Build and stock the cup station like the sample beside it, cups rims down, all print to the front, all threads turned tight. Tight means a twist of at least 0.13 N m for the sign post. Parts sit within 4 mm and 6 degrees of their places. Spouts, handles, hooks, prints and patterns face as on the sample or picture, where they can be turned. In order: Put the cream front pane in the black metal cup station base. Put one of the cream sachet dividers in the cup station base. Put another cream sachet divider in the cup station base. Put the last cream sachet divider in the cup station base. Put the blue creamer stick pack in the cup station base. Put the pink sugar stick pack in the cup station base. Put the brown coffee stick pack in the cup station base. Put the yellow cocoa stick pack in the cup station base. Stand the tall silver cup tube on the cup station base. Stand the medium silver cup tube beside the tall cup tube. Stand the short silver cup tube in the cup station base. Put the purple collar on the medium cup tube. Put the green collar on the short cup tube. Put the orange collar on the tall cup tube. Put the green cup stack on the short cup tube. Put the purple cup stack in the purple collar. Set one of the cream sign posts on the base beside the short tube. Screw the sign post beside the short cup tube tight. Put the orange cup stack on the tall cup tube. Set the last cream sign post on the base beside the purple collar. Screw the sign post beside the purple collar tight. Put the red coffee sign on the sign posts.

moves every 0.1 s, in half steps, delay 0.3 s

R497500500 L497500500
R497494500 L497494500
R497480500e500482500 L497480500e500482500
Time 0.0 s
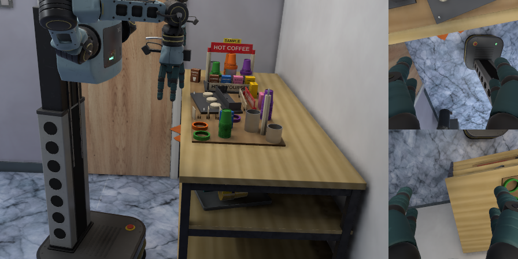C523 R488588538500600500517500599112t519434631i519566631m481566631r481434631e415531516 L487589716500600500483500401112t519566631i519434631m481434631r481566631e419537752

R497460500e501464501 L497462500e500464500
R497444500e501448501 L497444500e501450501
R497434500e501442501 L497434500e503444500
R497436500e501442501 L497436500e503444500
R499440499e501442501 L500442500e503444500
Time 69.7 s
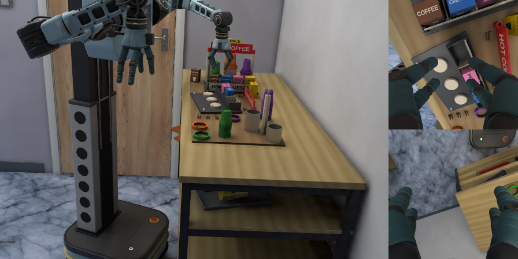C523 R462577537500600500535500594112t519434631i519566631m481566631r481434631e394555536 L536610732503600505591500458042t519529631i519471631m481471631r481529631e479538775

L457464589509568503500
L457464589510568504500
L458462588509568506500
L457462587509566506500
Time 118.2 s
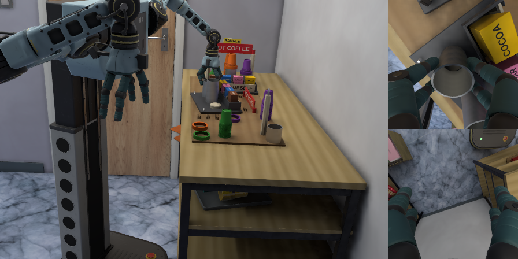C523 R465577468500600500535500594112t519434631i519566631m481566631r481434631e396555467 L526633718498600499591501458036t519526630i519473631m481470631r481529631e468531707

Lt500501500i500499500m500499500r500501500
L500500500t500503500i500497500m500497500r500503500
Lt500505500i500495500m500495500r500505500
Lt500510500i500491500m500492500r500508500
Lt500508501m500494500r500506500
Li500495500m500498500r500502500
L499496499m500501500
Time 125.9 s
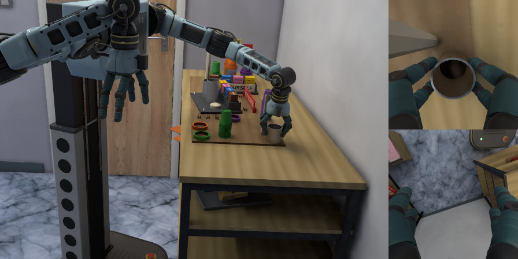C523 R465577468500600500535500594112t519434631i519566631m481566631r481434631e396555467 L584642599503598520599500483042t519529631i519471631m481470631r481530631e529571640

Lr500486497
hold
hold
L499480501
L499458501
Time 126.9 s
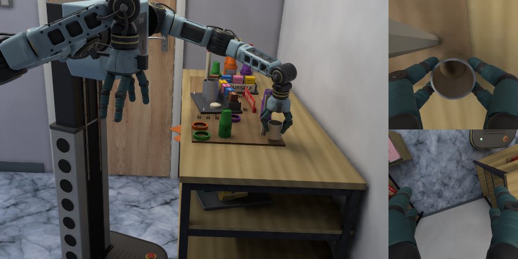C523 R465577468500600500535500594112t519434631i519566631m481566631r481434631e396555467 L585634599503598520599500483039t519528630i519472631m481471631r481528631e530567643

L497366503500502500500
L494366506
L490368513500502500500
Re501496499 L478380534500506500500e497440537
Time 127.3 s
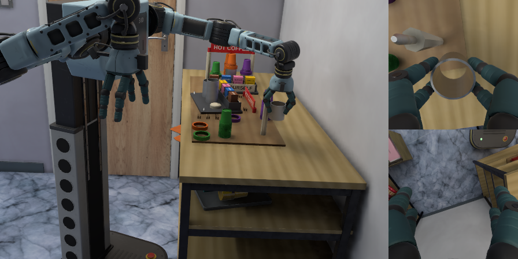C523 R465577468500600500535500594112t519434631i519566631m481566631r481434631e396555467 L585613599504598520599500483039t519528630i519472631m481471631r481528631e531558646

L462398558500510500500e489432568
L443436587501516501500e475442605
L429474607500520503500e460466629
L422512617499522504500
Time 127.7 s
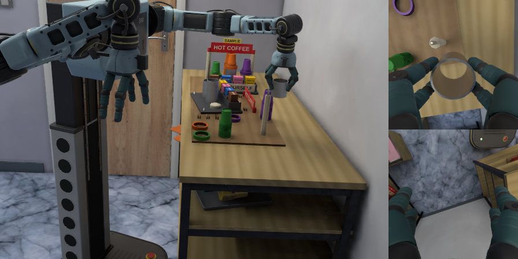C523 R465577468500600500535500594112t519434631i519566631m481566631r481434631e396555467 L582590603505598520598499480039t519528630i519472631m481471631r481528631e531548652

L420538618499522504500
L420556615500520503500
L422564614500520503500
L423568612500520503500
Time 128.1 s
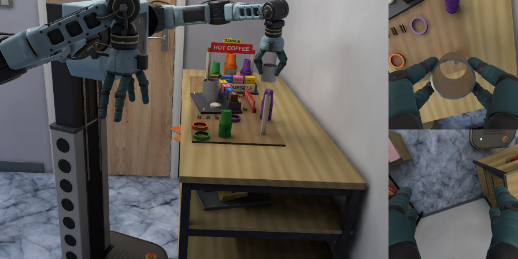C523 R465577468500600500535500594112t519434631i519566631m481566631r481434631e396555467 L572588618507598519595499470039t519528630i519472631m481471631r481528631e524545673

L422568614500522503500
L420568612501522501500
L422568611501522501500
L422568611501520501500
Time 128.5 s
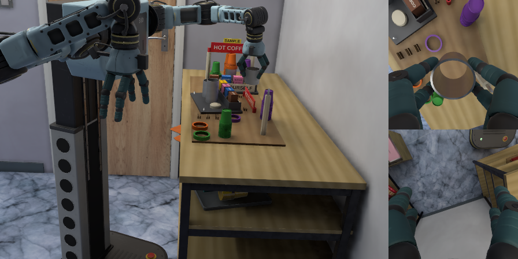C523 R465577468500600500535500594112t519434631i519566631m481566631r481434631e396555467 L559600639509598518591499458039t519528630i519472631m481471631r481528631e510549692

L423568610501520501500
L423568610500520500500
L426568607500520500500
L433574597500518500500
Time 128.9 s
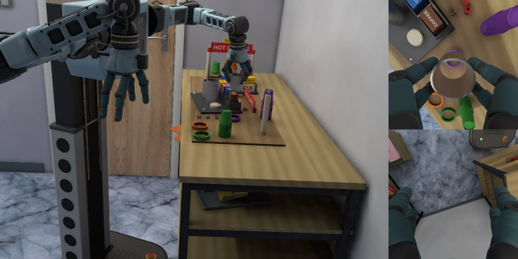C523 R465577468500600500535500594112t519434631i519566631m481566631r481434631e396555467 L547611658511598517585500447039t519528630i519472631m481471631r481528631e489550705

L444578580501516501500
L461572554e456494505
L478560531503506500500
L490538513
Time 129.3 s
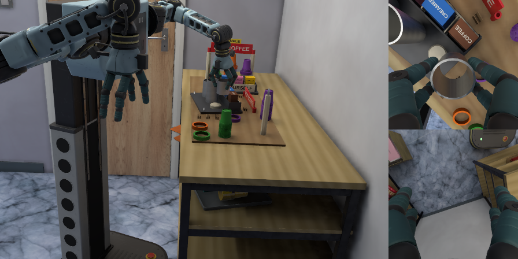C523 R465577468500600500535500594112t519434631i519566631m481566631r481434631e396555467 L537622673513598515579499439039t519528630i519472631m481471631r481528631e470547710

hold
hold
hold
L497498500
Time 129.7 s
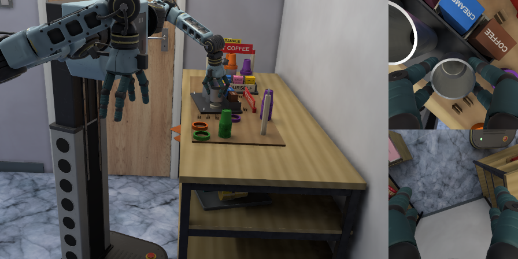C523 R465577468500600500535500594112t519434631i519566631m481566631r481434631e396555467 L533632678513598516577500436039t519528630i519472631m481471631r481528631e469548710

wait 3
L499498499
hold
hold
L499508499499500501500
L500518500497500503500
L500524500
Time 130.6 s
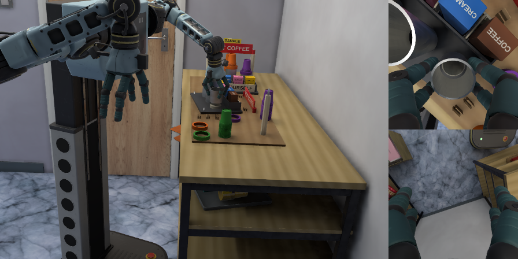C523 R465577468500600500535500594112t519434631i519566631m481566631r481434631e396555467 L533632678513598516577500436039t519528630i519472631m481471631r481528631e469548710

L500524500
L499522501497500500500
L497520500
L497518500
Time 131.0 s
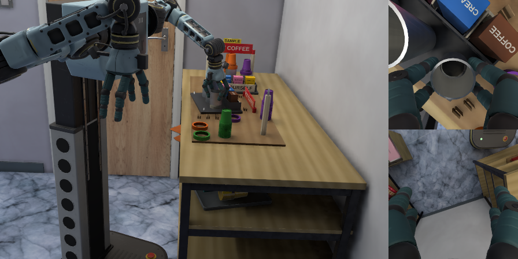C523 R465577468500600500535500594112t519434631i519566631m481566631r481434631e396555467 L533635678512598515577501436039t519528630i519472631m481471631r481528631e471548710

L499514499
hold
hold
hold
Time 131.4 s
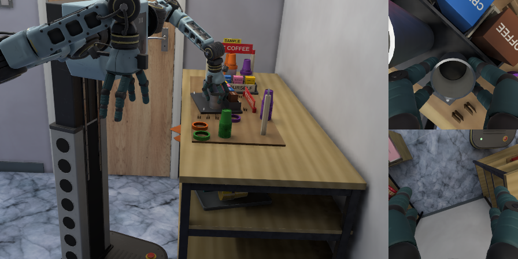C523 R465577468500600500535500594112t519434631i519566631m481566631r481434631e396555467 L533639678512598514577500436039t519528630i519472631m481471631r481528631e472548710

L499502501t500494499i501511497m501511497r501489497
Lt500498499i500504499m500504499r500496499
Lt500501500i500499500m500499500r500501500
Lt500503500i500497500m500497500r500503500
Lt500505500i500495500m500495500r500505500
Lt500504500r500504500
hold
L497498500
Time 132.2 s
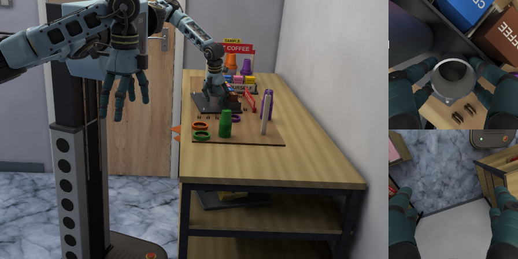C523 R465577468500600500535500594112t519434631i519566631m481566631r481434631e396555467 L533639678512598514577500436044t519530630i519470631m481469631r481531631e473548709

L497496500i500499500
L497484500t500501501
L499468501
L499442501
L501424496
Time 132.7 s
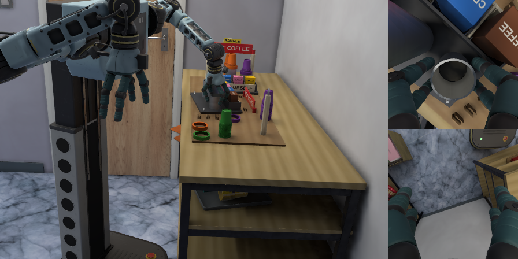C523 R465577468500600500535500594112t519434631i519566631m481566631r481434631e396555467 L533639678512598514577500436051t519533630i519466631m481466631r481534631e472548710

L517434469496500504500
L535460439492500509500
L553492415487500510500
L563512402486500511500
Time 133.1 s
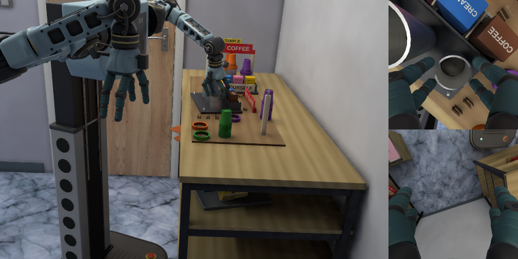C523 R465577468500600500535500594112t519434631i519566631m481566631r481434631e396555467 L533630677512598514577500436052t519534631i519466631m481466631r481534631e469547710

L566524396483500511500
L563528396483500511500
L550540412486500509500
L536550435490500507500
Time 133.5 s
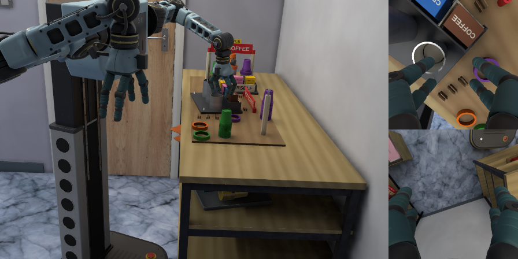C523 R465577468500600500535500594112t519434631i519566631m481566631r481434631e396555467 L542628664506600508577500436052t519534631i519466631m481466631r481534631e486551706

L519554463
L507546484
L501530496
L497514500499500499500
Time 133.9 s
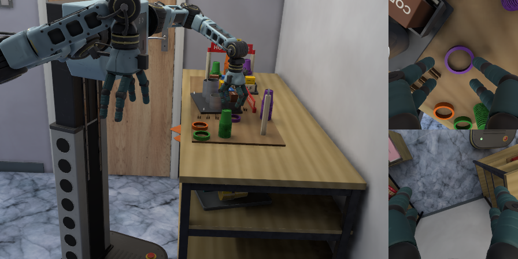C523 R465577468500600500535500594112t519434631i519566631m481566631r481434631e396555467 L550635649500600501577501436052t519534631i519466631m481466631r481534631e500555700

hold
hold
hold
L497510503t500507500i500493501m500493501r500507501
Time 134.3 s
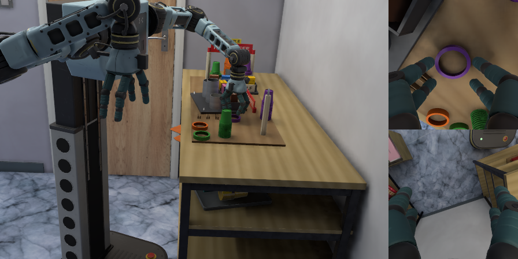C523 R465577468500600500535500594112t519434631i519566631m481566631r481434631e396555467 L551640648500600500577500436052t519534631i519466631m481466631r481534631e501556699

L497520503e506500497
L497532503i500494500m500495500e513498493
L499534501e513504490
L499534501e511508491
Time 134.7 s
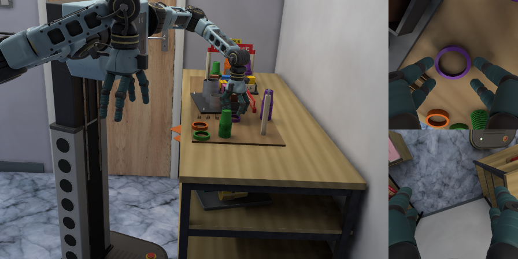C523 R465577468500600500535500594112t519434631i519566631m481566631r481434631e396555467 L550642648500600500577500436063t519540631i519461631m481461631r481539631e501556699

L499528501e510506493
L499518501e508502494
Le503502497
hold
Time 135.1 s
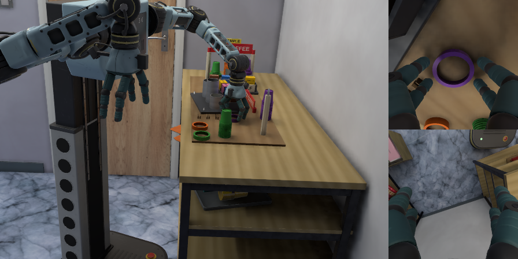C523 R465577468500600500535500594112t519434631i519566631m481566631r481434631e396555467 L550647648500600500577500436066t519541631i519459631m481460631r481541632e503557697

hold
hold
hold
Lt500495500i500505500m500505500r500496500
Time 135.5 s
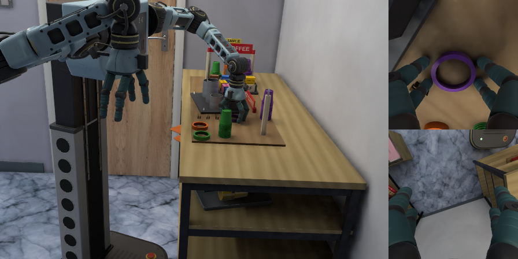C523 R465577468500600500535500594112t519434631i519566631m481566631r481434631e396555467 L550648648500600500577500436066t519541631i519459631m481460631r481541632e503557697

hold
Li500505500m500505500r500496500
Lt500495500i500505500m500505500r500495500
Lt500495500i500505500m500505500r500495500
Lt500495500i500505500m500505500r500495500
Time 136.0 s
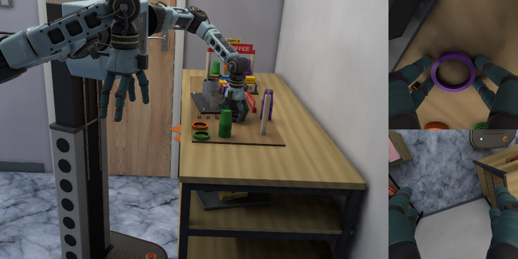C523 R465577468500600500535500594112t519434631i519566631m481566631r481434631e396555467 L550648648500600500577500436055t519536631i519464631m481465631r481536632e503557697

Lt500499500i500501500m500501500r500499500
Lt500496499i500506499m500506499r500494499
Lt500493498i500512498m500512498r500488498
Lt500491498i500515497m500515497r500485497
Li500514498
Lr500487498
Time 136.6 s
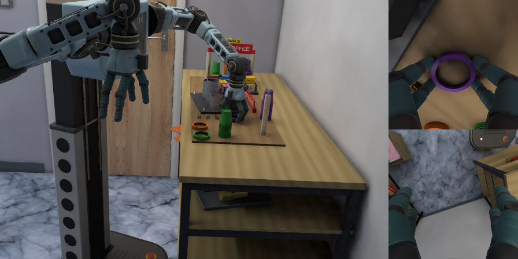C523 R465577468500600500535500594112t519434631i519566631m481566631r481434631e396555467 L550648648500600500577500436049t519532631i519467631m481467631r481533631e503557697

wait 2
L499482501
L497462503
L494432511
L490408521500498500500
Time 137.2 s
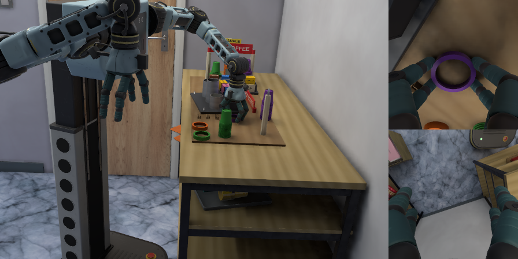C523 R465577468500600500535500594112t519434631i519566631m481566631r481434631e396555467 L550647649500600500577500436049t519532631i519467631m481468631r481533631e503557697

L483396543501496501500
L478394562501492504500
L471406584504490507500
L465418601503490508500
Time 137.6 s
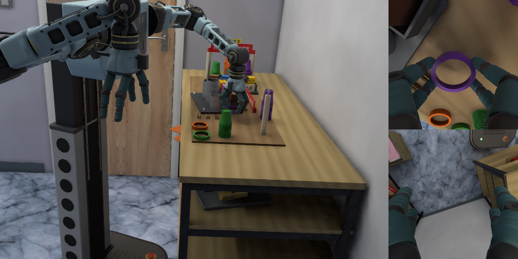C523 R465577468500600500535500594112t519434631i519566631m481566631r481434631e396555467 L549635651500600500577500437049t519532631i519467631m481468631r481533631e497553701

L460434612504488510500
L456446622504486510500e415492526
L453458628504486510500e417498519
L454466632504486510500
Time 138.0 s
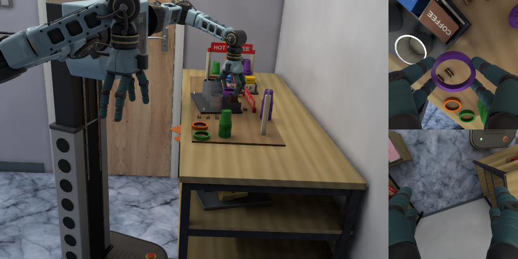C523 R465577468500600500535500594112t519434631i519566631m481566631r481434631e396555467 L545621666497600501581503441049t519532631i519467631m481468631r481533631e484550707

L453472633504486510500
L452476635506486511500
L452482635507486510500
L453492630507486510500
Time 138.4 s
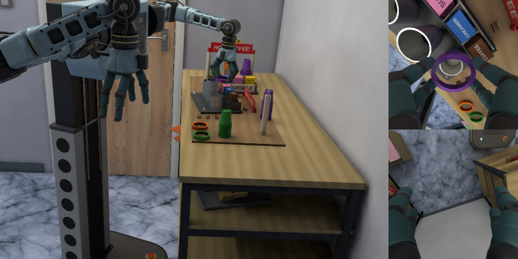C523 R465577468500600500535500594112t519434631i519566631m481566631r481434631e396555467 L538614688491600502585509448049t519532631i519467631m481468631r481533631e470549710

L457516618507486507500e469498500
L464540596506490506500e483504500
L475554565504492504500
L486552537
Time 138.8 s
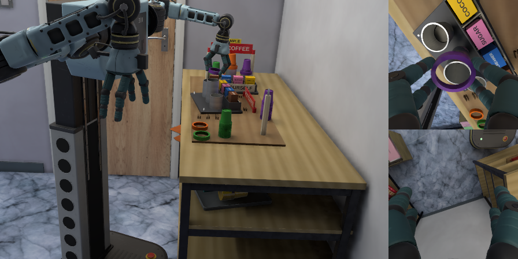C523 R465577468500600500535500594112t519434631i519566631m481566631r481434631e396555467 L530613709486599504588514455049t519532631i519467631m481468631r481533631e462548710

L493534516
hold
hold
hold
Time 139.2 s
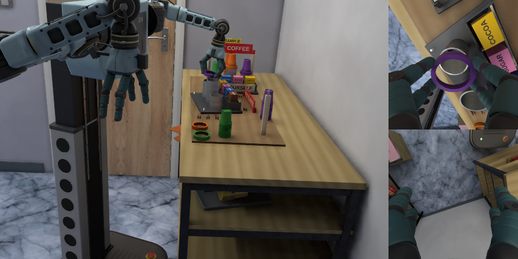C523 R465577468500600500535500594112t519434631i519566631m481566631r481434631e396554467 L527621717484599505589517459049t519532631i519467631m481468631r481533631e462548710

L497500500
hold
L499504499
L499512499
L499518499
L499522499501500501500
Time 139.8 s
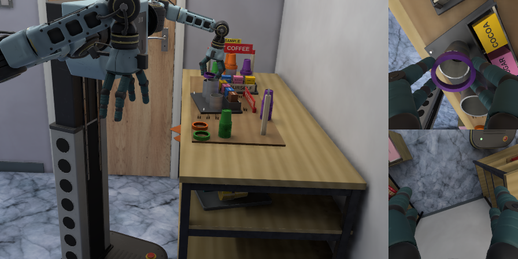C523 R465577468500600500535500594112t519434631i519566631m481566631r481434631e396554467 L527622717484599506590517459049t519532631i519467631m481468631r481533631e462548710

L497518500500500500500
L493512501
L490506501497500494500
L490504501497500489500
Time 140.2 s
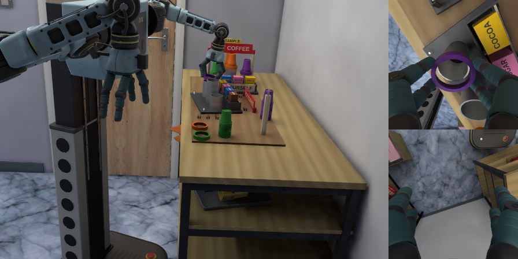C523 R465577468500600500535500594112t519434631i519566631m481566631r481434631e396554467 L527625717484598506589517459049t519532631i519467631m481468631r481533631e463548710

L490504501494500480500
L492504503491500475500
L492508503491500475500
L496512501
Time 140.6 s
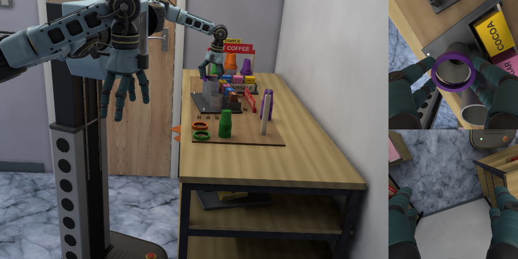C523 R465577468500600500535500594112t519434631i519566631m481566631r481434631e396554467 L526626717487599505590514458049t519532631i519467631m481468631r481533631e460548710

L497514500e484510499
hold
hold
hold
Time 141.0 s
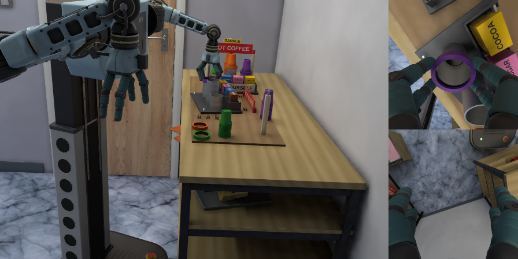C523 R465577468500600500535500594112t519434631i519566631m481566631r481434631e396554467 L526628718499600501591501458049t519532631i519467631m481468631r481533631e454549710

L500502500
hold
Lt499494499i501510498m501510498r501490498
Lt500498500i500503500m500503500r500497500
Lt500501500i500499500m500499500r500501500
Lt500503500i500497500m500497500r500503500
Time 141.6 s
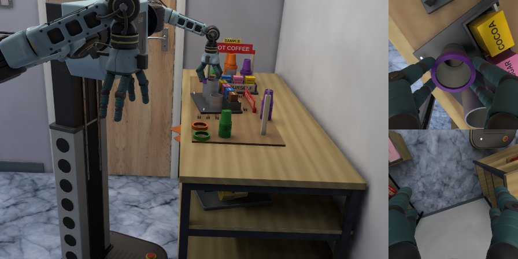C523 R465577468500600500535500594112t519434631i519566631m481566631r481434631e396555467 L526628718500600500591501458050t519533631i519467631m481467631r481534631e454550710

Lt500505500i500495500m500495500r500505500
Lt500508500i500492500m500492500r500508500
Li500494500m500494500r500506500
Lt500503500i500497500m500497500r500503500
L499496499
L499482499
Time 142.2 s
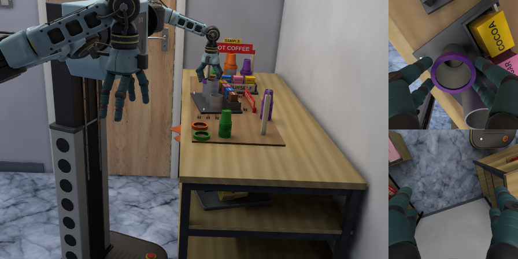C523 R465577468500600500535500594112t519434631i519566631m481566631r481434631e396555467 L526629718499600500591501458064t519540631i519460631m481460631r481540631e454550710

L500462494
L503434483t499500500
L507412467
L512404445e493494499
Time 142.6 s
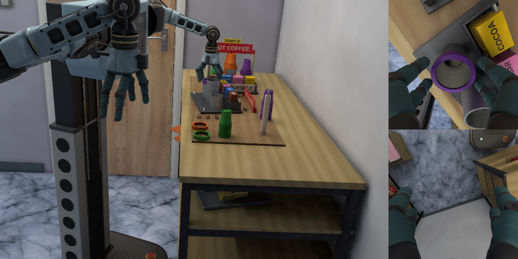C523 R465577468500600500535500594112t519434631i519566631m481566631r481434631e396555467 L526627718499600500591501458066t519541631i519459631m481459631r481541631e453549709

L518410422
L525428398
L529446380
L531468371
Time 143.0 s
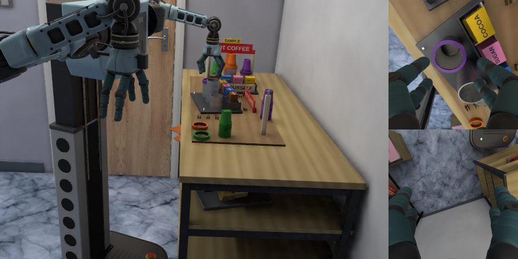C523 R465577468500600500535500594112t519434631i519566631m481566631r481434631e396555467 L527614712500600501591500458066t518541631i519459631m481459631r481541631e452548709

L533482364e564504507
L533494361e578510504
L534498360e591512499
L534502360
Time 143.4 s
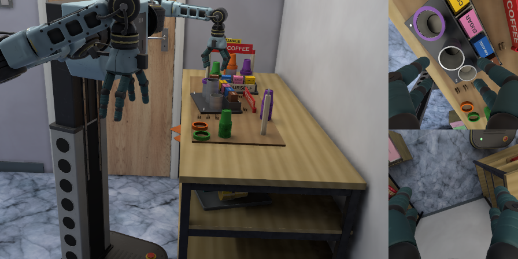C523 R465577468500600500535500594112t519434631i519566631m481566631r481434631e396555467 L532605692500600501591501458066t518541631i519459631m481459631r481541631e460547710

L533504358
L527504358
L521504358
L512504357
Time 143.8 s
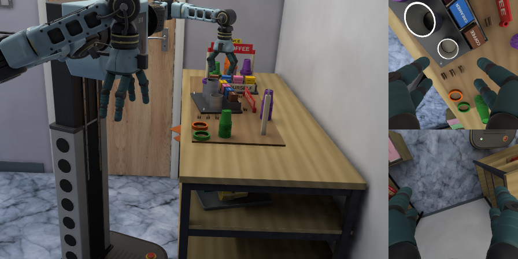C523 R465577468500600500535500594112t519434631i519566631m481566631r481434631e396555467 L539605667499600501591501458066t518541631i519459631m481459631r481541631e476549709

L499504356
L482504359
L465502362
L447504369e583508441
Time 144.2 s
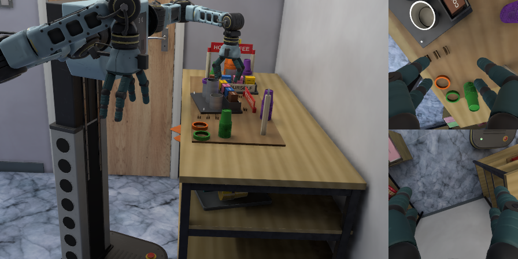C523 R465577468500600500535500594112t519434631i519566631m481566631r481434631e396555467 L541606646499600501591501458066t518541631i519459631m481459631r481541631e495550703

L431506376e577504439
L420516388
L417528396
L421550409497500500500
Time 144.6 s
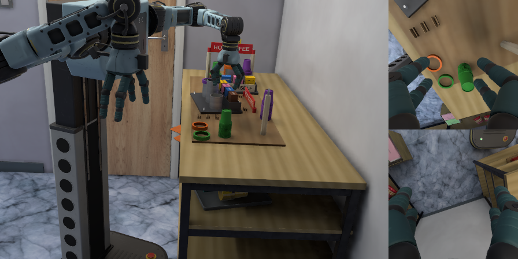C523 R465577468500600500535500594112t519434631i519566631m481566631r481434631e396555467 L534607621500600501591501458066t518541631i519459631m481459631r481541631e509552692

L431570421
L446592438
L460604455
L474612475
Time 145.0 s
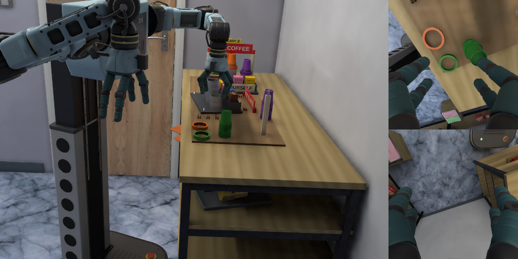C523 R465577468500600500535500594112t519434631i519566631m481566631r481434631e396555467 L521614604500600501591500458066t518541631i519459631m481459631r481541631e520555680

L484610487
L491592497
L496570501
L499542504
